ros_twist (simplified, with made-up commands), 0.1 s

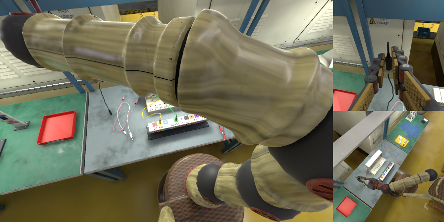R 560 397 679, 90 20 -38, 22 -98 1, 12. Base. Camera 40 178 923, 50 -12 -85, -23 -97 0

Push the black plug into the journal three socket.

twist: {linear: {x: -0.001, y: 0.001, z: 0.041}, angular: {x: -0.03, y: -0.14, z: 0.13}}
gripper: {position: 0.007}
cmd_vel: {linear: {x: 0.000, y: 0.000}, angular: {z: 0.00}}
